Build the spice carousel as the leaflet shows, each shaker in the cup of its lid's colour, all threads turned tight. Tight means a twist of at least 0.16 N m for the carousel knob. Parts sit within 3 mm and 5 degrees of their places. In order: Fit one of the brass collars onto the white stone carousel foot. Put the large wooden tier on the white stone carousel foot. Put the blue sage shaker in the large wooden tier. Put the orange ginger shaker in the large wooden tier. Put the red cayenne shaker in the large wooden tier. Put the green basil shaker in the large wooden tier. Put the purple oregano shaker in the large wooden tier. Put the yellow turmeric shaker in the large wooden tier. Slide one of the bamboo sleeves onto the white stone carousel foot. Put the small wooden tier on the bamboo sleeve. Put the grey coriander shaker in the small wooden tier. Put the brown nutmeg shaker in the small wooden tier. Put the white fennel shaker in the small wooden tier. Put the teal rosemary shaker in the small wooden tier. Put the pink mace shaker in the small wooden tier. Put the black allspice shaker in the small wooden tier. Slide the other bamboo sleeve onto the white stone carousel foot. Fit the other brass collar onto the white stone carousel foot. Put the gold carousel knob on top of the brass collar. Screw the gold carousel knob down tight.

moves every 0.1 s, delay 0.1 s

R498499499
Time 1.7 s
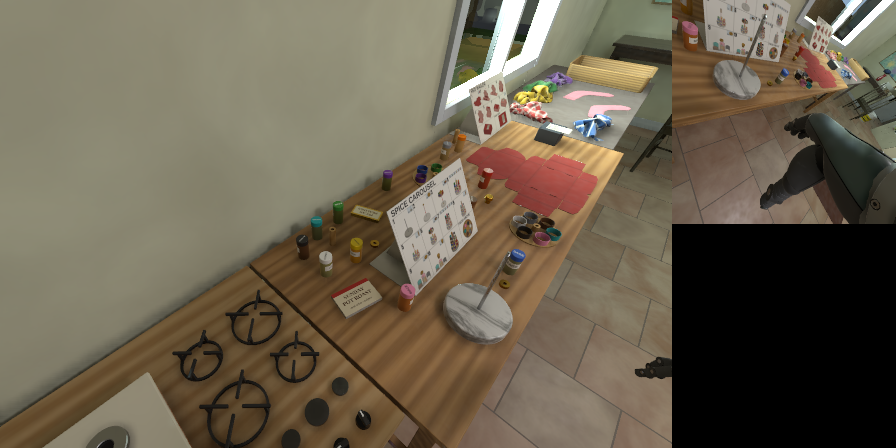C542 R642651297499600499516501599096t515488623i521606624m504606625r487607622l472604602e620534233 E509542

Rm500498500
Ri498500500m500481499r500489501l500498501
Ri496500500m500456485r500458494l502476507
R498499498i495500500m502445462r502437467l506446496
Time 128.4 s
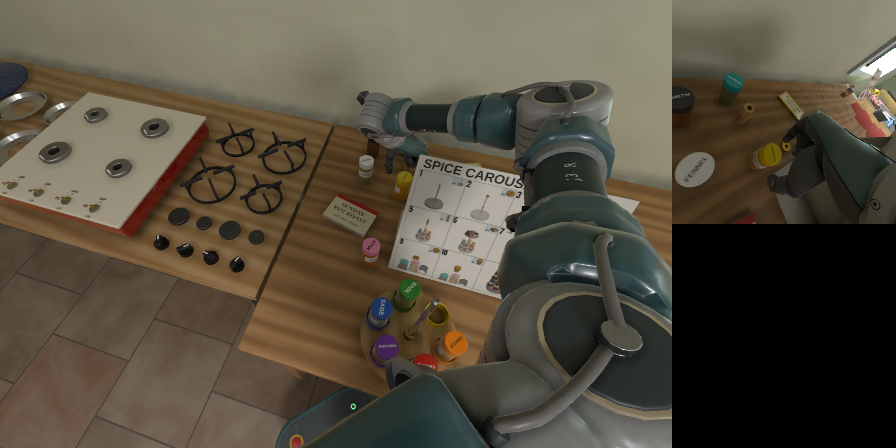C558 R543653393500600498594501534037t515511624i515582625m506544574r490540566l479539559e570567330 E471557

R501505498501501500500
hold
hold
hold
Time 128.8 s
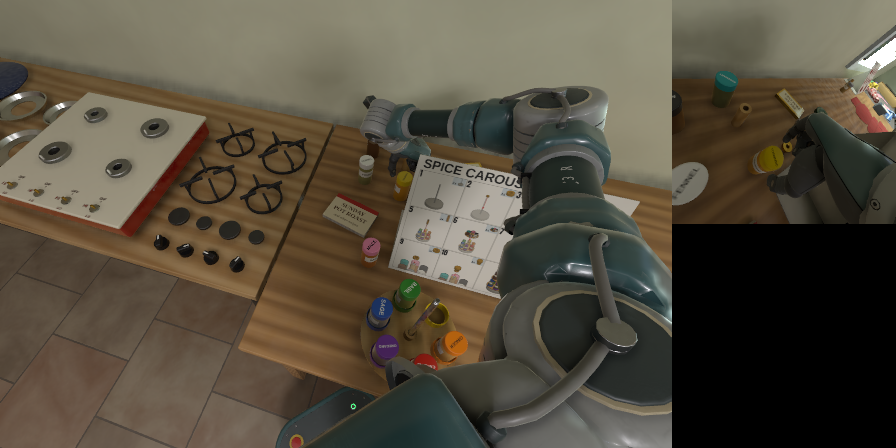C558 R545656393500600500595500531037t515511624i515582625m506544574r490540566l479539559e570569330 E471557

hold
hold
hold
R499498499
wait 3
R503505499
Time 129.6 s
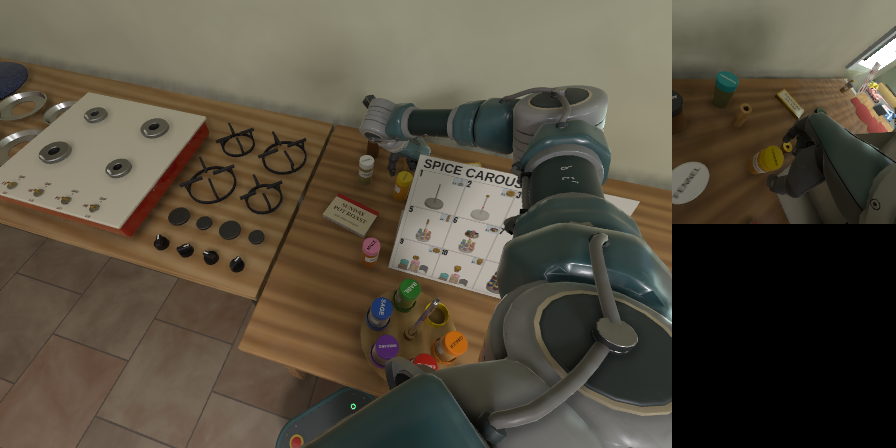C558 R545656393500600500595500532037t515511624i515582625m506544574r490540566l479539559e569568330 E471557

R505511499t500503500i500497500
R504514499t500505500i500495500
R501513499t500505500i500495500
R500510499t500504500i500495500
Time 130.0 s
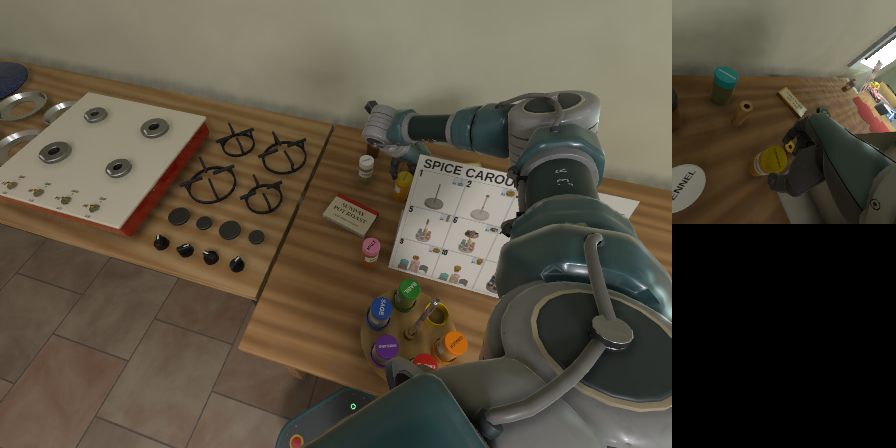C558 R546661394500600500595500532032t515515624i515578625m506544574r490540566l479539559e569570330 E471557

R500506498t500504500i500495500
R500503498i500495500
Rt500504500i500495500
Rt499500500i500499500
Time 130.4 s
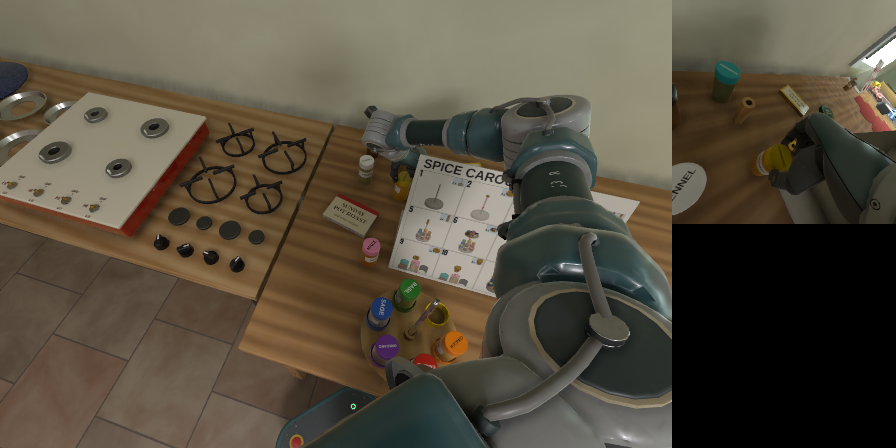C558 R546663394500600500595500531025t515518624i515573626m506544574r490540566l479539559e567572330 E471557

Rt500507499i501493499m500500499r500500499l500500499
Rt501514498i502486497m500500497r500500497l500500498
Rt501518496i502481495l501500497
Rm500500497r500500497
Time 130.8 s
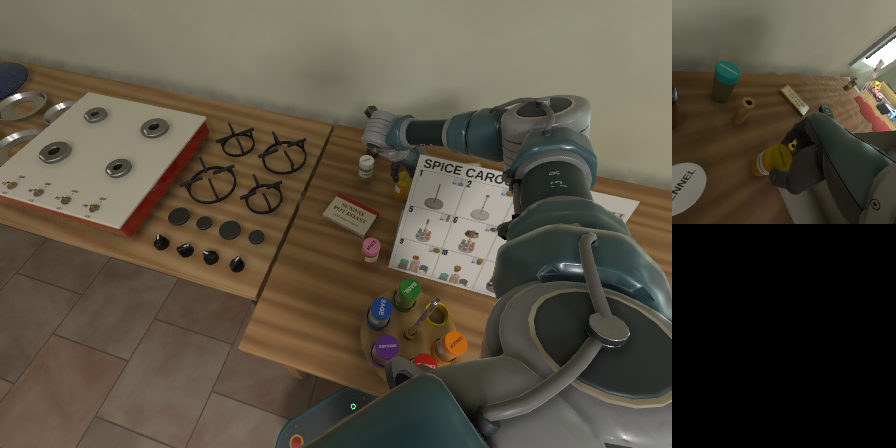C558 R546663394500600500595500532023t515520624i515572625m507544572r490540564l479539558e567572330 E471557

Rt501519496i502481495m500500497r500500497l501501497
Rm500500497
R500495498m500500497r500500497l500500498
R500490498m500500497r500500497l500500498
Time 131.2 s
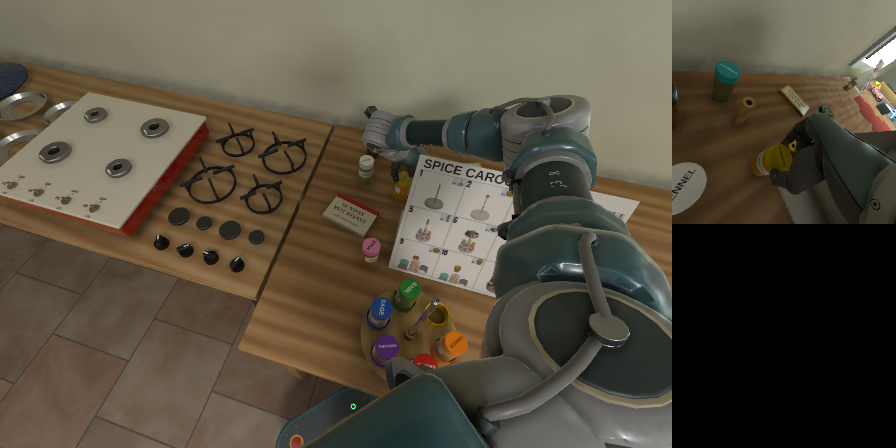C558 R546663394500600500595500532023t515520624i515571625m507544569r491540561l480540555e567572330 E471557

R500489499
R500490499m500500497r499501498l500501498
R499483500
R497474504
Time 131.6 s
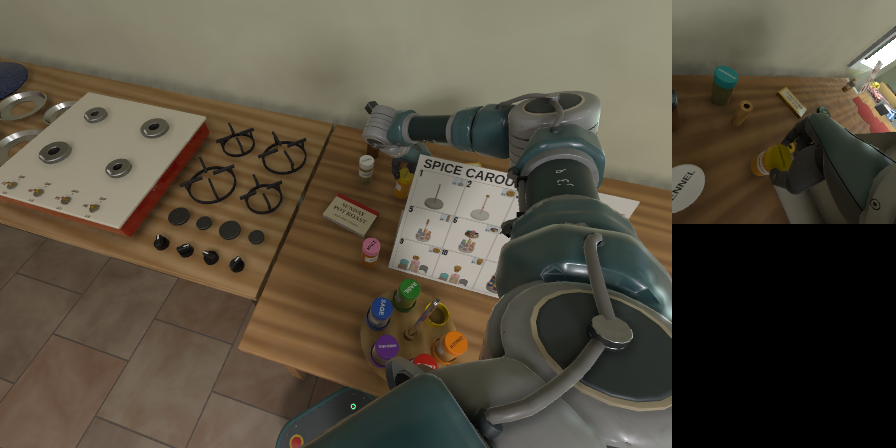C558 R546659394500600500595500532023t515520624i515571625m507544565r490541558l479540552e569570329 E471557

R494468514m500501498r500501499l500501499
R491465523
R490462529
R489461529t502519496r500501499l500501499
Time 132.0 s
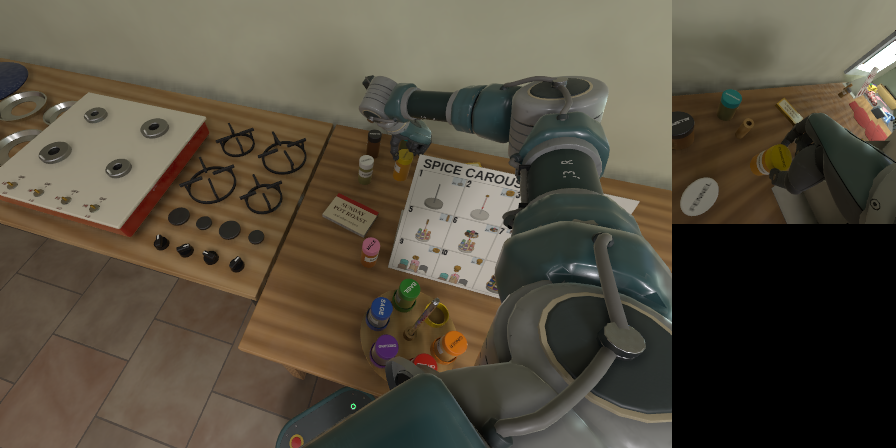C558 R543646401500600500595500532023t515520624i515571625m507545563r490542557l478541551e568566331 E471557

R491464524
R493471518
R496481511
R498489505
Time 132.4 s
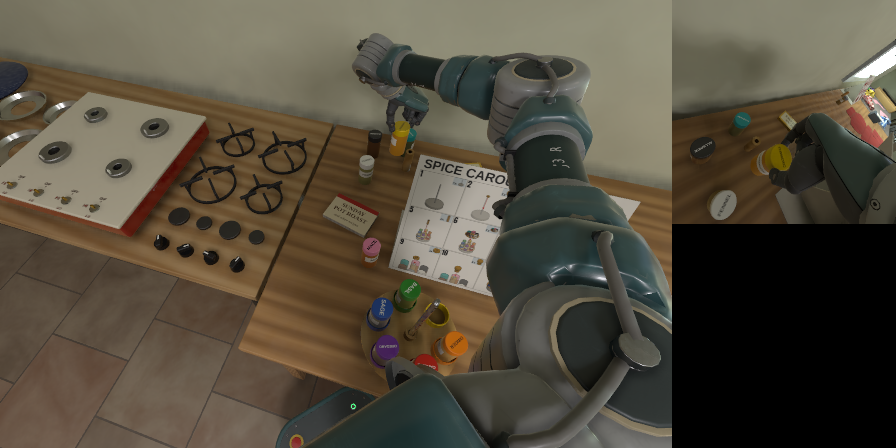C558 R540633411500600499595500532023t516520624i515571625m507545563r490542556l478542551e560562334 E471557

R499494501
hold
hold
hold
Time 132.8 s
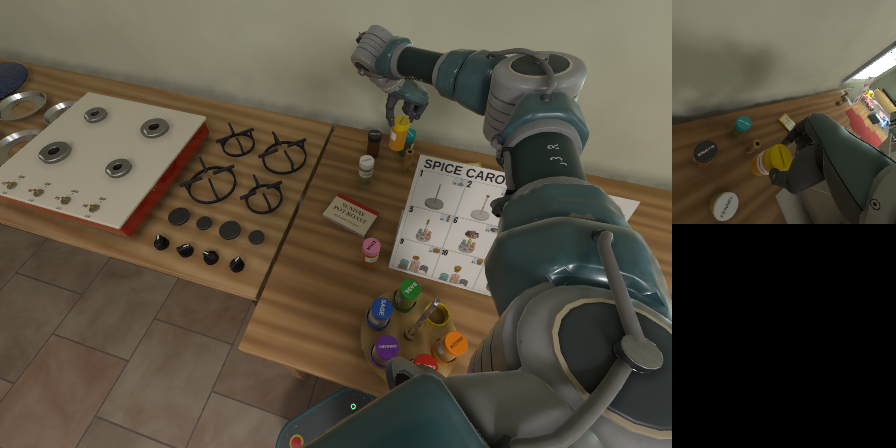C558 R540631413500600500595500532023t516520624i515571625m507545563r490542556l478542550e559561335 E471557

hold
hold
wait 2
R500499498 B497498497
B488492488
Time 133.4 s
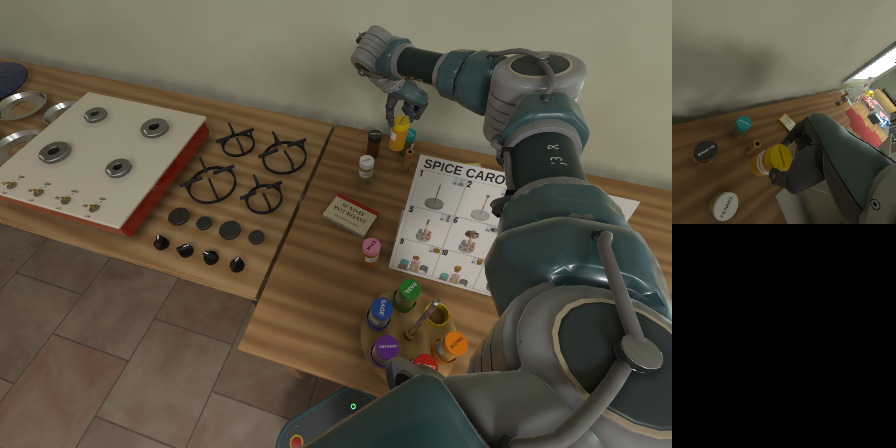C558 R540631413500600500595500532023t516520624i515571625m507545563r490542556l478542550e559561335 E471557

B476484476
B463477464
B454471456
B449468451
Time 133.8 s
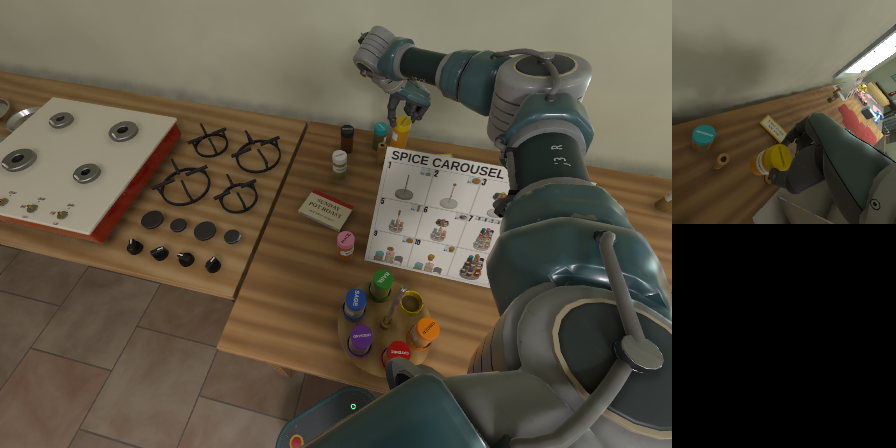C558 R542631412500600500595500531023t516520624i515571625m507545563r490542556l478542550e557561336 E471557

B448468451
R495499499 B452471454
B460476461
B471482471
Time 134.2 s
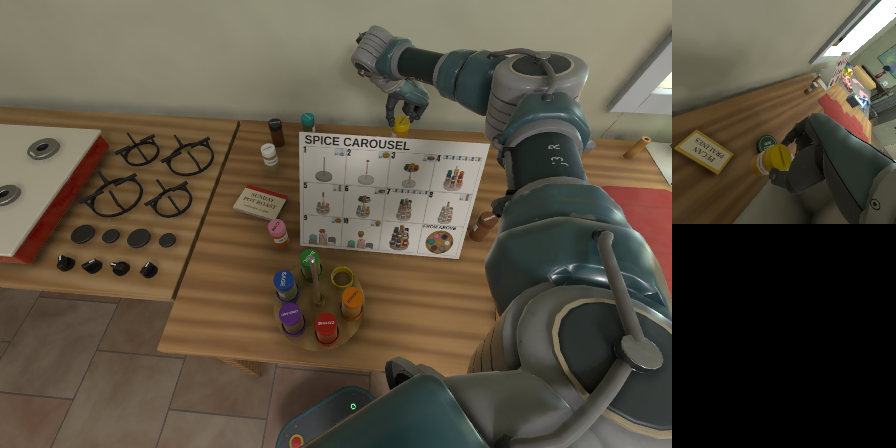C558 R539631412500600500595500532023t516520624i515571625m507545563r490542556l478542550e554561337 E471557

B483489483
Rt500519496r500501500
hold
hold
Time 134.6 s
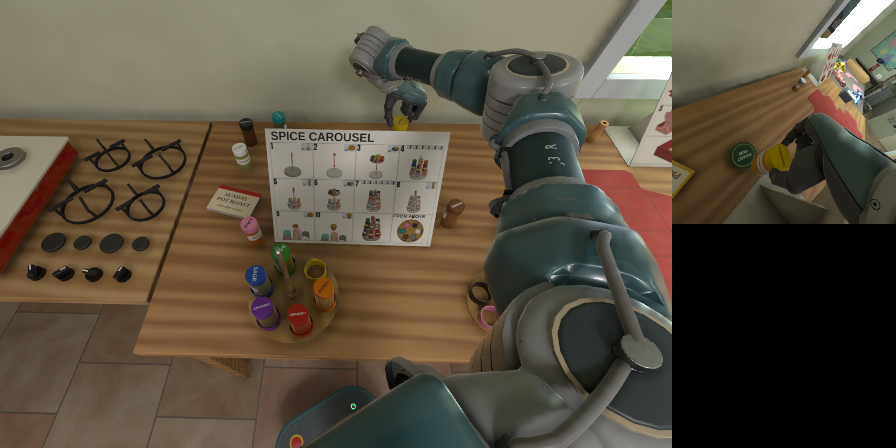C558 R539631413500600500595500532023t515520624i515571625m507545563r490543556l478542550e557561336 E471557

hold
hold
hold
hold
